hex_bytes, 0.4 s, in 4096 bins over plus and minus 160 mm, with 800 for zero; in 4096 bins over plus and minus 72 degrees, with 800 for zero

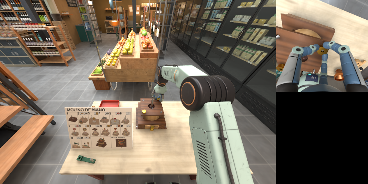R 167 542 531, 0 100 0, 97 0 -23, 21, tips 0 -17 145, 18 1 145, -11 17 145. Base. Head 0 41. Camera 717, 0 66 75, 100 0 0

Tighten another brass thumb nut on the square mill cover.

8017FC7FB8038059E2CE68008008007EC82E7FD7DB7C27E9800800800800800
